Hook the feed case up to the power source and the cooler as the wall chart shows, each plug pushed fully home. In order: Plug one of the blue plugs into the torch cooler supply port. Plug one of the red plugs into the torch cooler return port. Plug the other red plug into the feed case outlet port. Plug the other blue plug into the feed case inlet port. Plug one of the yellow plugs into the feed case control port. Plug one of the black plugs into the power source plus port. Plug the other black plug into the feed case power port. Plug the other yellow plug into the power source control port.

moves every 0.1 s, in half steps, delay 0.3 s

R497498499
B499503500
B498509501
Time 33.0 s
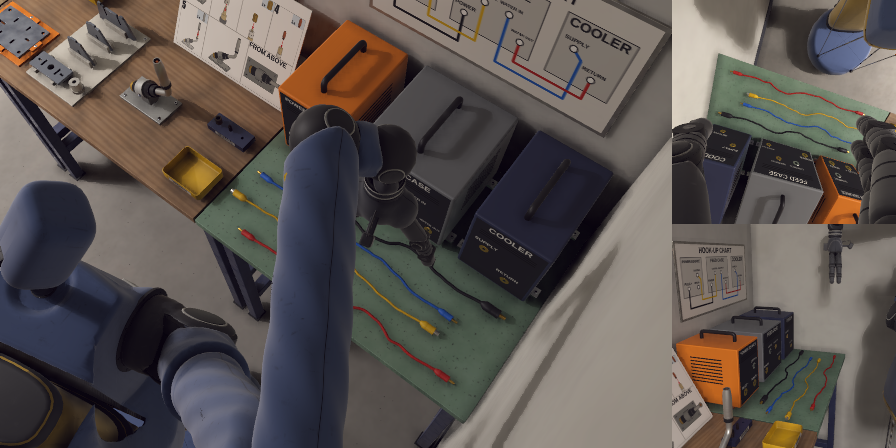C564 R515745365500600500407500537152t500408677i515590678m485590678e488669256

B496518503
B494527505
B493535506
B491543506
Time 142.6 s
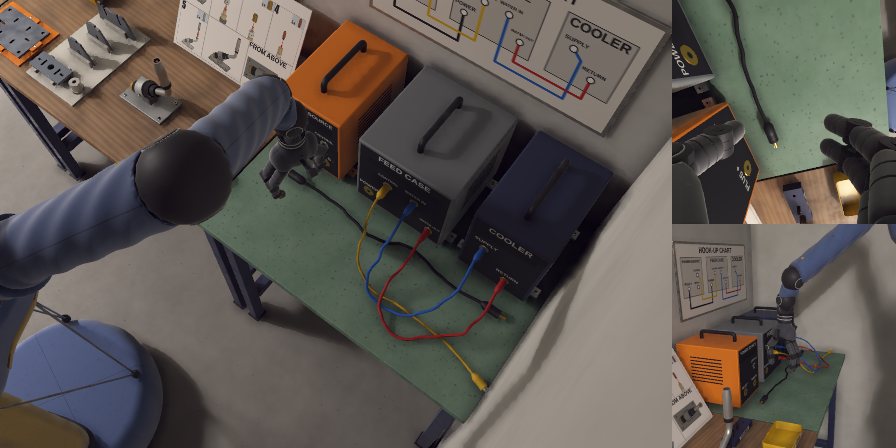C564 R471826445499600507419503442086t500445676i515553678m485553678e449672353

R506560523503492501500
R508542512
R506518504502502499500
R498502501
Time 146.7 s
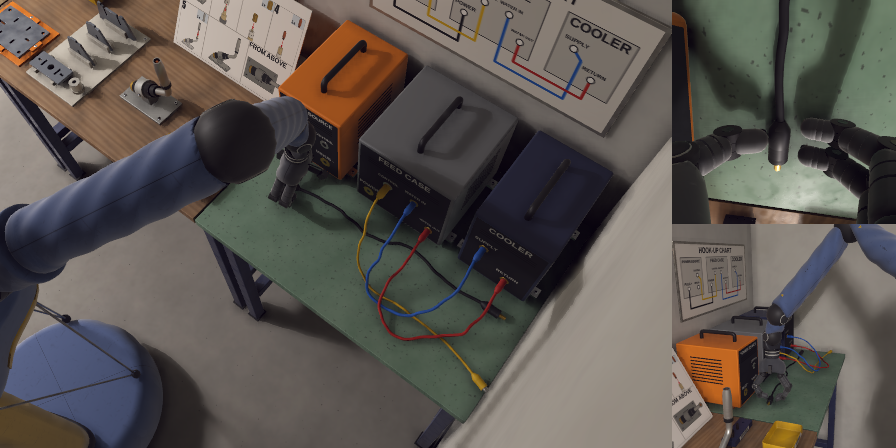C564 R467862457488599506455500411031t500472658i515526660m485526660e460693378

Ri500502503
Rt500505500i500498502m500496500
Ri500497502m500495500
Rt500505500
Rt500503500i500497502m500495500
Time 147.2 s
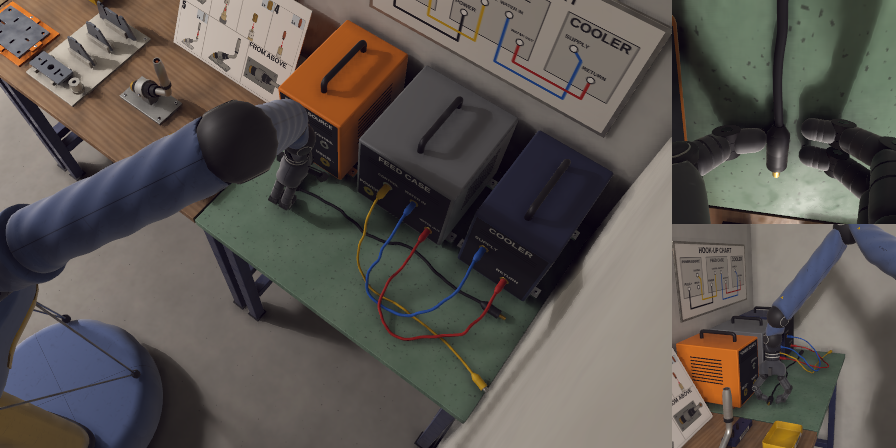C564 R467863456488599506455500411032t500471658i515526658m485526660e460694379

Rt500503500i500497502m500495500
Rt500503500i500497502
Rt500498500i500497502m500501500
Ri500497502m500501500
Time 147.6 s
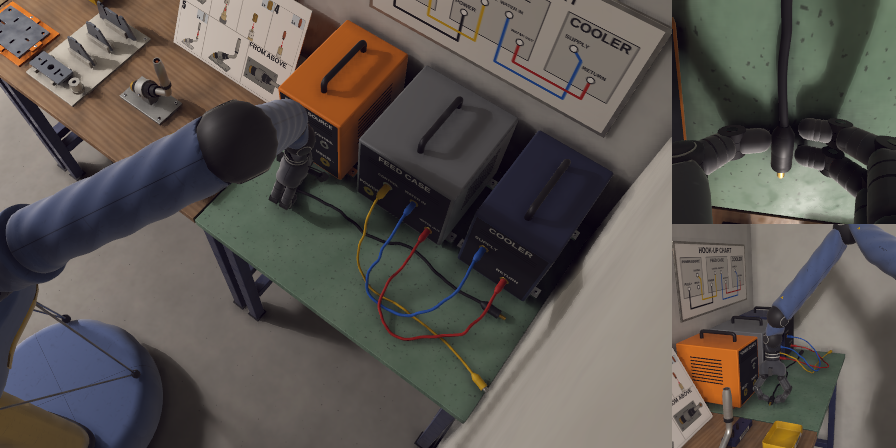C564 R467863456488599506455499411023t500477659i515522658m485521660e460694379

Ri500497502
Ri500497502
Ri500497502
Ri500497501
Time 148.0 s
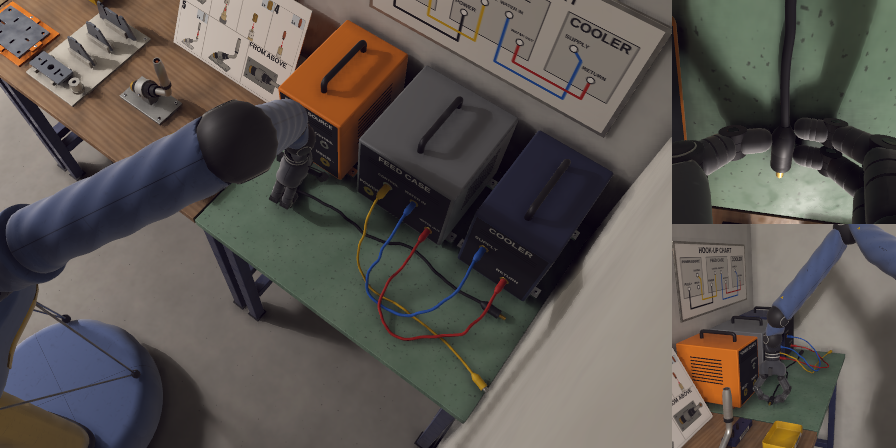C564 R467863456488599506455500411020t500476658i515518658m485520660e460694379

Rt500504499i500500501m500498499
Rt500509497i500497499m500494498
Rt500513494i500494497m500490495
Rt500513494i500492497m500490496
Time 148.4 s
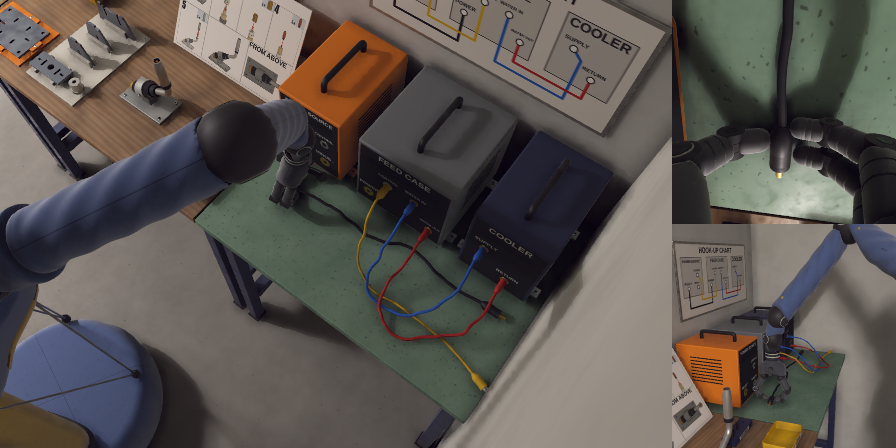C564 R467863456488599506455500411020t500475658i515515659m485520660e460694379

Rt500512494i500490496m500490495
Rm500490496
Ri500490497
hold
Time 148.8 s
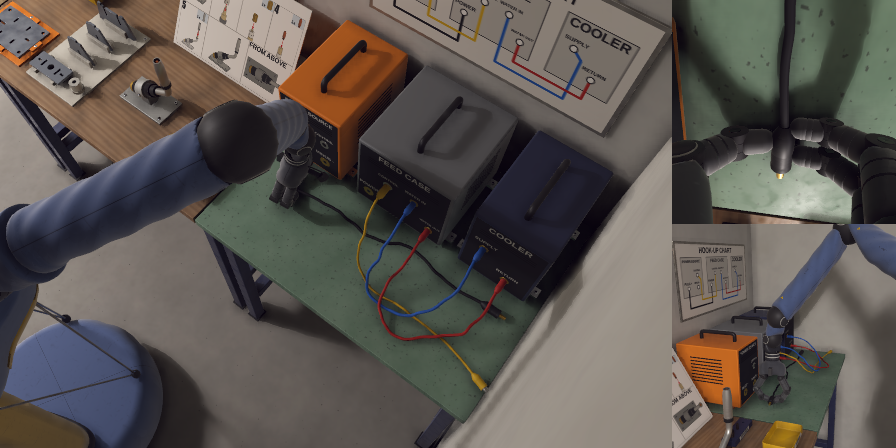C564 R467864456488599506455500411015t500479658i515515658m485518659e460694379

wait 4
R497494499
R494472496
R489446493502502499500t500510495i500492496m500491496e489470478
R484422497502504499500t500508496i500493497m500493497e481456468
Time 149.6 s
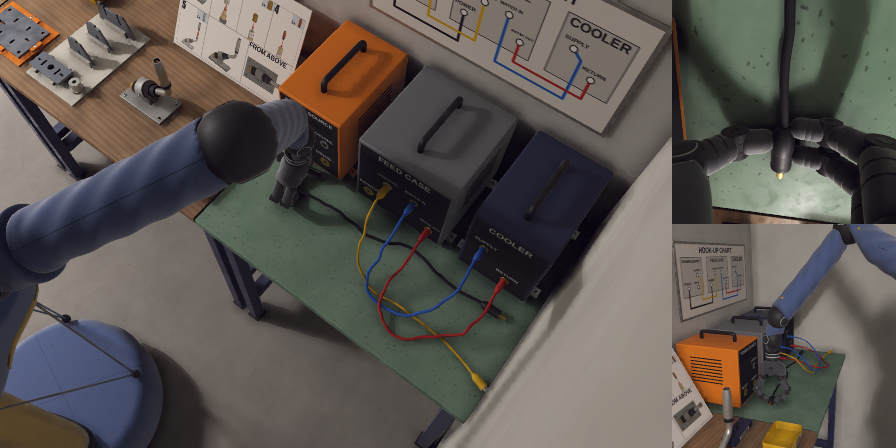C564 R467863456488599506455499411015t500479658i515515658m485518660e460694379

R478406503504508499500t500509496e477454463
R474394511503514497500t500510495i500492496m500491496
R472384516505516496500t500511494i500491495m500490495
R471378520505518496500t500512494i500490495
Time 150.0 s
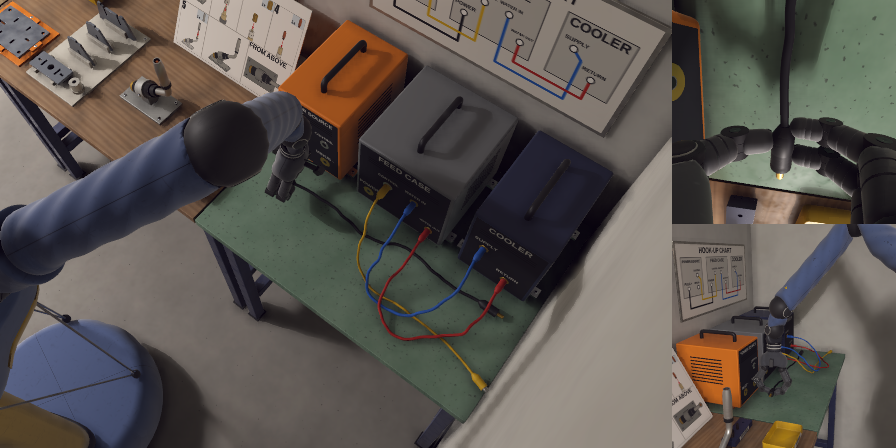C564 R465851456488599508453501412015t500479658i515515659m485518660e457687373

R470376518505518496500
R468378519505518496500e470458453
R471378520505520496500e484478444
R472376518505522496500e483480449
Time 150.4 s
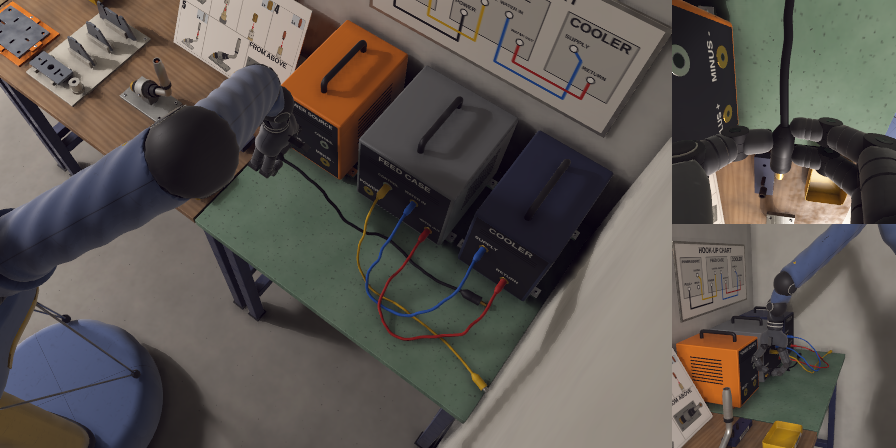C564 R459826459493599513442507419015t500479658i515515659m485518660e450674361

R476376516505522496500e492492452
R480374515503526497500e487488462
R487374511501532497500e477478474
R492372507501536497500e484486478
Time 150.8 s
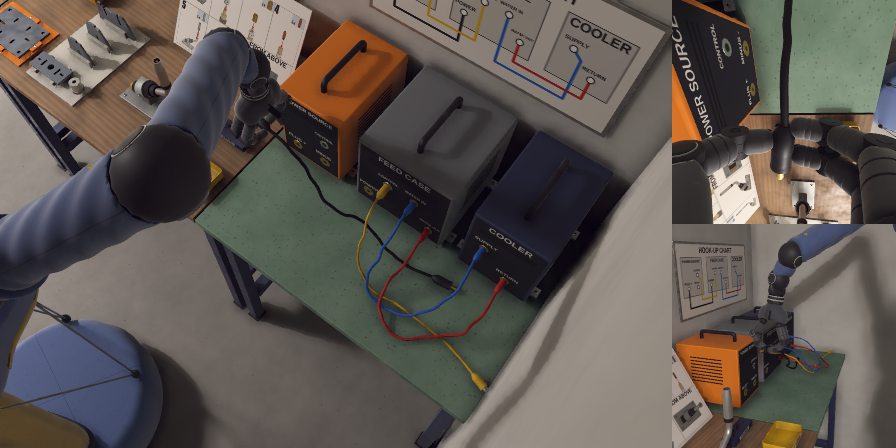C564 R454800463499598519430513430014t500479658i515515659m485518660e443666348

R497372505499540498500e487486485
R501374502499542498500e489488497
R499376504499544498500e477476508
R499398503498548501500
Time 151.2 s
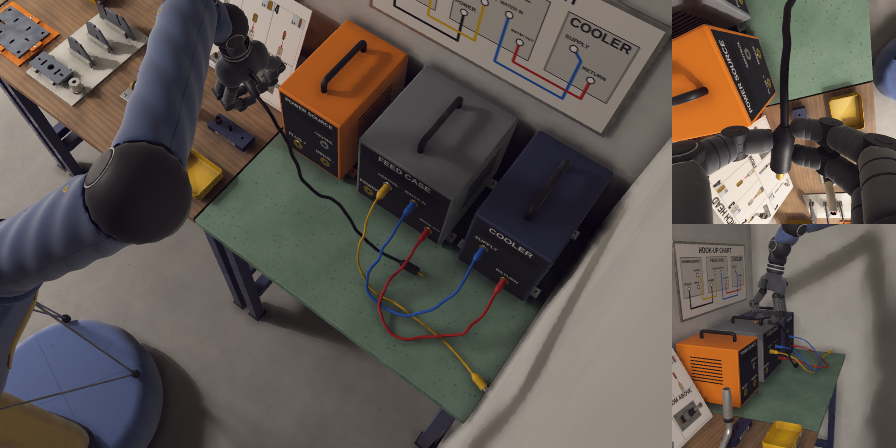C564 R451772465506598521415516450014t500479658i515515659m485518659e439663339

R499426503497550505500
R503468503498552507500
R508504504499552509500
R509528503499550511500
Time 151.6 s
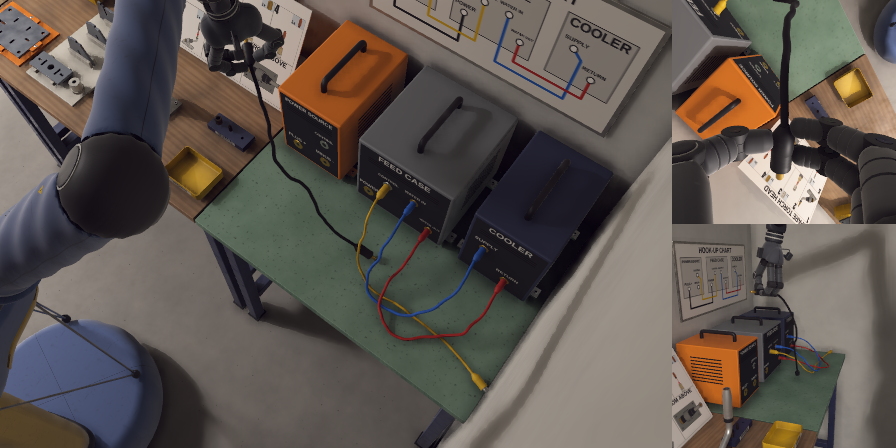C564 R452749465512598518403516482014t500479658i515515659m485518659e434657339

R508538504502550512500
R508550504502550512500
R505566503501548510500
R505592503503538508500i500489494
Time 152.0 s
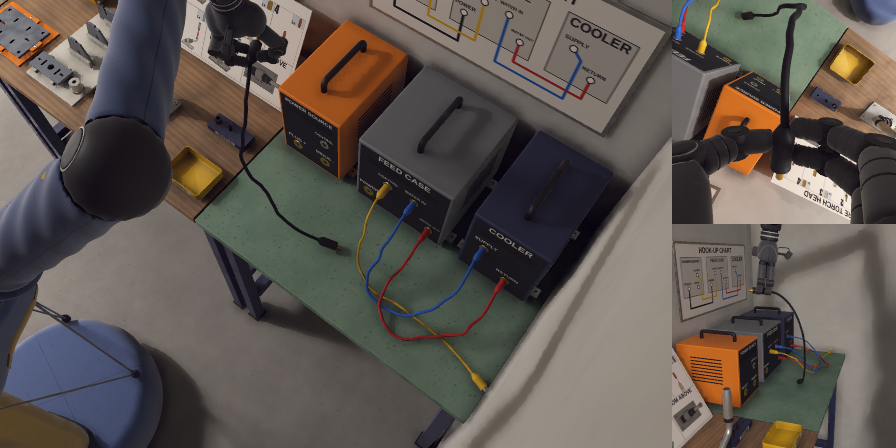C564 R454751467511599513403508521014t500479658i515515659m485518659e434657344

R504612501502526506500
R504620499501516502500
R501620496500508500500
R499620496502504499500
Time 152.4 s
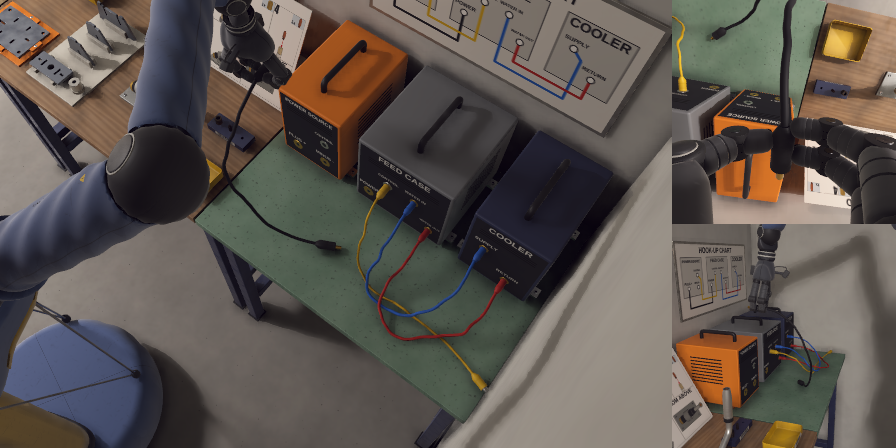C564 R456769468508599512414501551014t500479658i515515659m485518659e443666348

R501618496502504499500
R497618492502504499500
R494616487
R489604480500500500500
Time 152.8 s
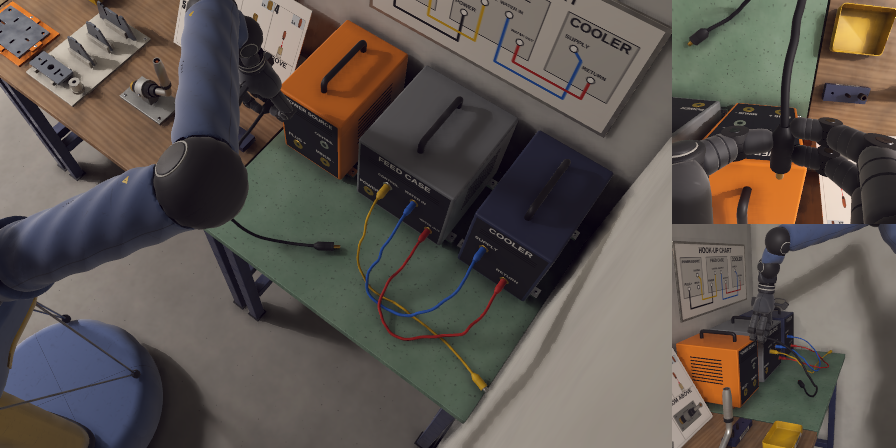C564 R457796468508599511418500557014t500479658i515515659m485518659e453678352

R483592474
R475584468500498500500
R473582463501496502500
R475580464499494503500
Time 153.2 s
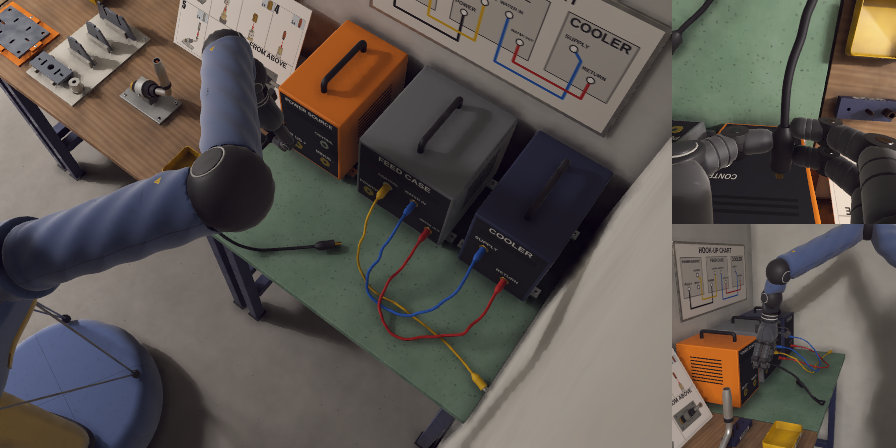C564 R456821465508599510419501559014t500479658i515515659m485518659e460690357

R480578471
R493566492498496501500
R508550510
R519530525
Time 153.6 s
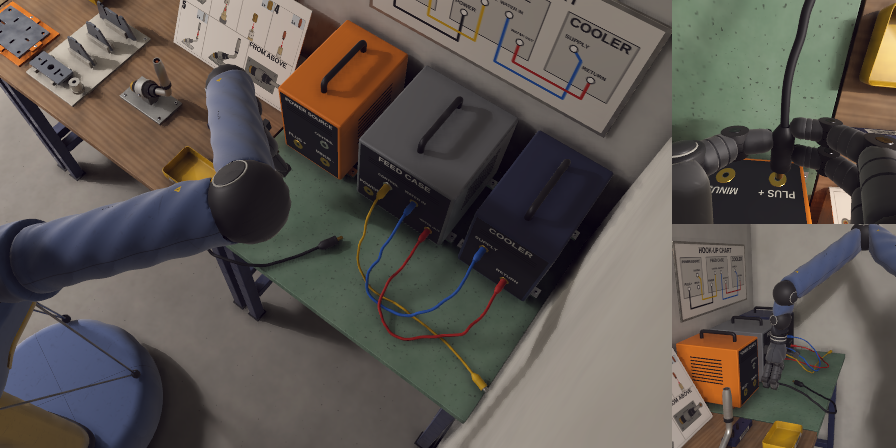C564 R451840458507599509417500556014t500479658i515515659m485518659e465699357

R525514536
R524504534
R520502527
R511500513
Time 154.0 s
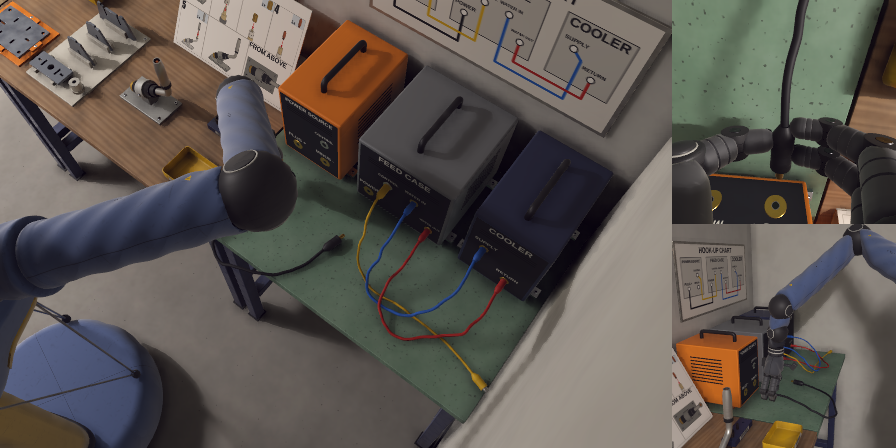C564 R454851461506599508417500555014t500479658i515515659m485518659e467704364

R503498503
hold
hold
hold
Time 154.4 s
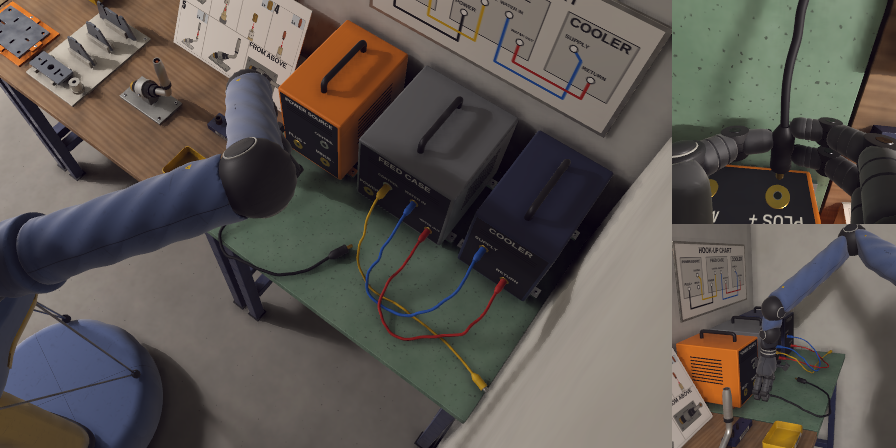C564 R458852466506599508417500555014t500479658i515515659m485518659e467704369

hold
hold
hold
hold
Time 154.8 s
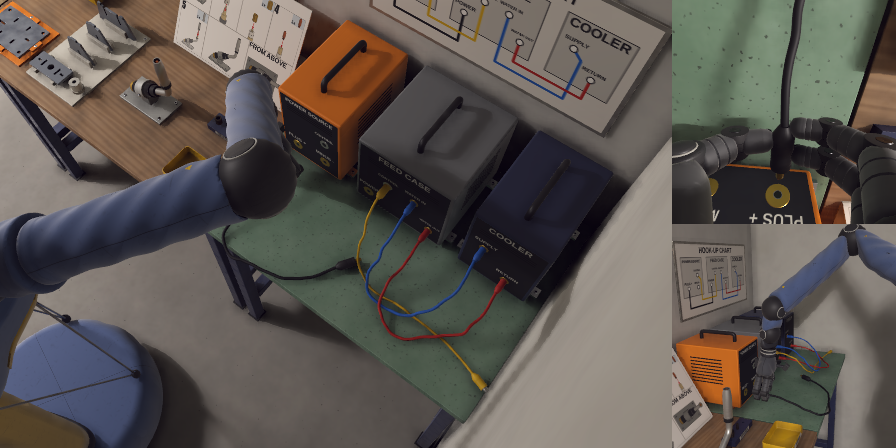C564 R458852466506599509417500555014t500479658i515515659m485518659e467704369

hold
hold
hold
R498496501
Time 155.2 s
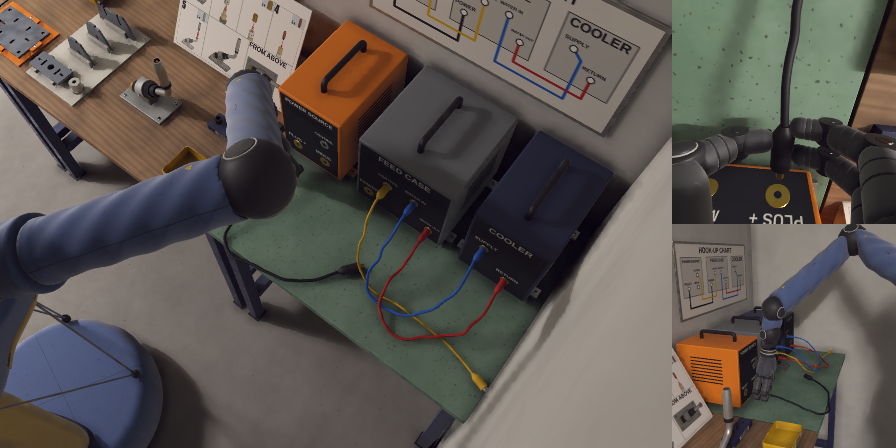C564 R458852466506599509417500555014t500479658i515515659m485518659e467704369

R501494504500502500500
R503494508t500511495i500489493m500491496
R503496508498502501500
R502496506499502503500
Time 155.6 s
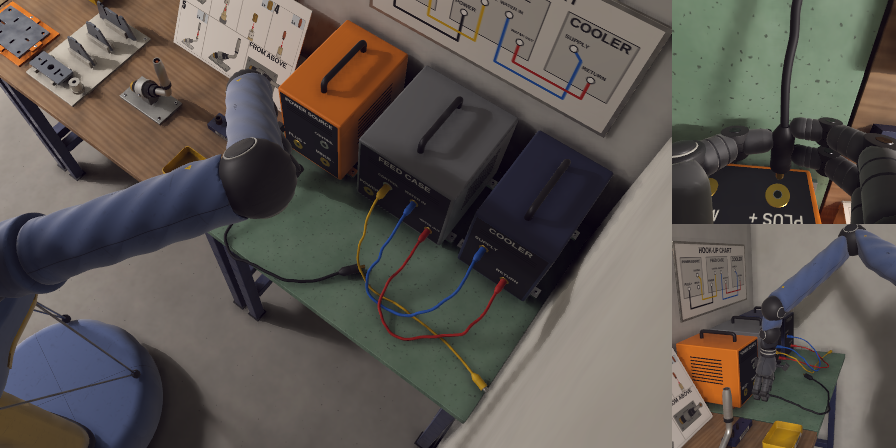C564 R458852467506599509417500555014t500479658i515515659m485518659e467704370

R500494506499502503500
R503494508
R503494508498502501500
R502496506
